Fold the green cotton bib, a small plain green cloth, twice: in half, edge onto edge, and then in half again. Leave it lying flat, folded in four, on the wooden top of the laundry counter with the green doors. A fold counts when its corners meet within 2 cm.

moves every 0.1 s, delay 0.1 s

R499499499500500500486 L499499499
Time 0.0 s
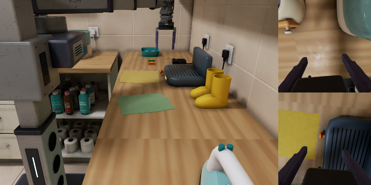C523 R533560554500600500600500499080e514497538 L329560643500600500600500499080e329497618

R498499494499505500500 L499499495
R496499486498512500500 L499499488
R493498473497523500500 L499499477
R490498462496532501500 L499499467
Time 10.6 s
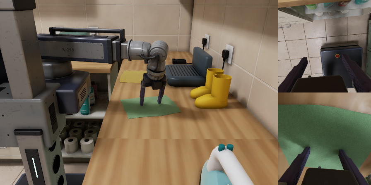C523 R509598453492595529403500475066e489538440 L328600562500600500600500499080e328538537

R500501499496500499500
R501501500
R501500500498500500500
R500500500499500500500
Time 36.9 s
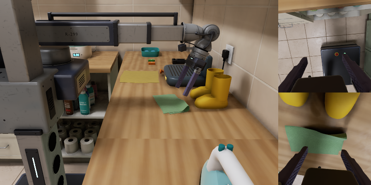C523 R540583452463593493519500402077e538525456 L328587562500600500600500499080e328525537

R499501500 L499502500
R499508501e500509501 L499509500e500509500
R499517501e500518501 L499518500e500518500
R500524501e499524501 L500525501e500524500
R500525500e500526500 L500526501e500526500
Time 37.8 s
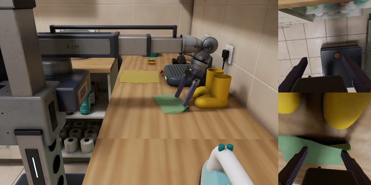C523 R540595452463593493519500402077e538537456 L328599562500600500600500499080e328537537

hold
hold
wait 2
R503500501500499498500
R507502502500499496500
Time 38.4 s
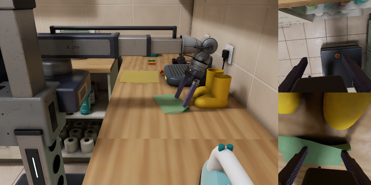C523 R540595452463593493519500402077e538537456 L328599562500600500600500499080e328537537

R509503503501499495500
R509503503501500494500
R508503502501500493500
R508504502501500493500
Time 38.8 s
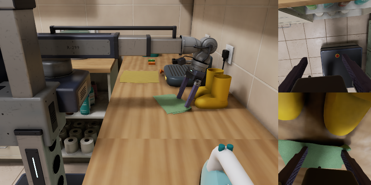C523 R543596453469595494520500402077e537537457 L328599562500600500600500499080e328537537

R506503502502500492500
R504503501502500492500
R502502500501500493500
R501501500501500495500
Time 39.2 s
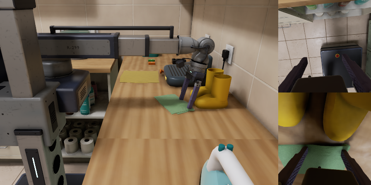C523 R546598453479598496520500402077e533537456 L328599562500600500600500499080e328537537

R500500501501500497500
R500499501500500499500
R499496501499500505500
R499493501498500511500
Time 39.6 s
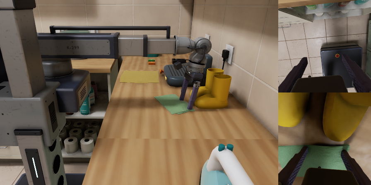C523 R546598453482598496520500402077e533537456 L328599562500600500600500499080e328537537

R500492500498500513500
R499491500498500512500
R493494502
R486496505499500503500
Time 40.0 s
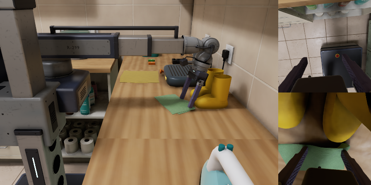C523 R546596453467594494520500402077e541537457 L328599562500600500600500499080e328537537

R477498508
R472498510
R472499510
R477499509
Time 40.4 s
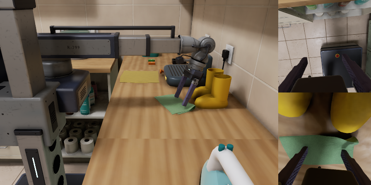C523 R537596456466594493520500402077e532537460 L328599562500600500600500499080e328537537

R486499505
hold
hold
hold
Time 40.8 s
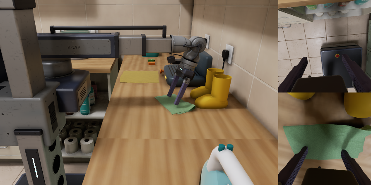C523 R533596458466594493520500402077e529537461 L328599562500600500600500499080e328537537

R500499501500498499500
R501501501501494498500
R502503502502490495500
R503504502502489492500
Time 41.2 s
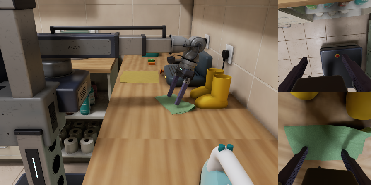C523 R533596458469595492526501403077e527537462 L328599562500600500600500499080e328537537

R503504502502491492500
R502503501502495494500
R501501501501498496500
R500501501501500497500
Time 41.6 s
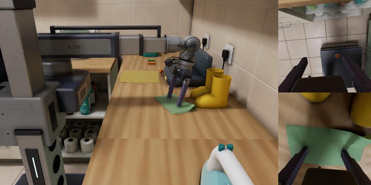C523 R534598458478597492534500406077e523537462 L328599562500600500600500499080e328537537

R500500501501500497500
R500500500501500497500
R500500500501500497500
R500501501501500496500
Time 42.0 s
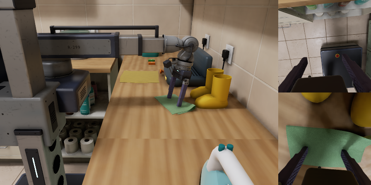C523 R534598458482598493534500406077e521537461 L328599562500600500600500499080e328537537

R500501501501500496500
R499500500501500496500
R500501500502500495500
R500501501502500494500
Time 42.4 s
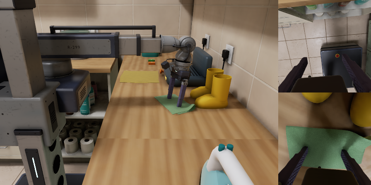C523 R535599458487599496534500406077e518537460 L328599562500600500600500499080e328537537

R500499500499500501500
hold
hold
R499499500
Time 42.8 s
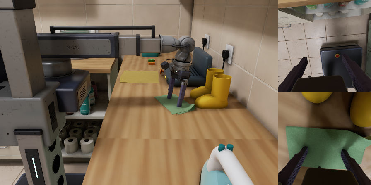C523 R535599458486599495534500406077e518537461 L328599562500600500600500499080e328537537

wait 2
R496499497
R493499493
R490499488
R488499485
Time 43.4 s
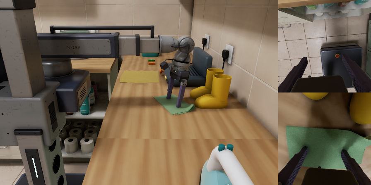C523 R533599456486599495534500406077e516537459 L328599562500600500600500499080e328537537

R487499484
R486499484
R487499486
R489499488
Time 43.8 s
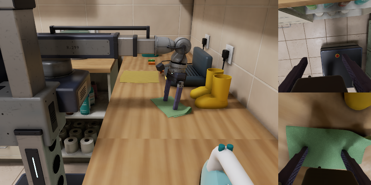C523 R528599451487599495534500406077e512537454 L328599562500600500600500499080e328537537

R492499491
R495499493
R497499496
R498499498499500501500
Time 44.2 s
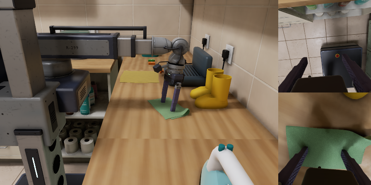C523 R526599448487599495534500406077e510537452 L328599562500600500600500499080e328537537

R499497499498500506500
R499494499496500511500
R500492500495500513500
R500492501495500512500
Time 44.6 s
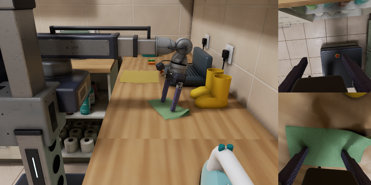C523 R526597448476597491534500406077e516537454 L328599562500600500600500499080e328537537

R499494501
hold
R498498500500500501500
hold
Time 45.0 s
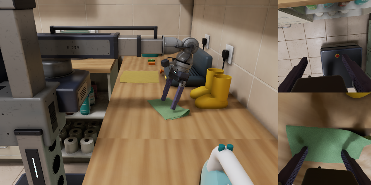C523 R526596448470595489534500406077e520537455 L328599562500600500600500499080e328537537

hold
R501497500494499500460
R502495499488498499460
R504494497484498496460
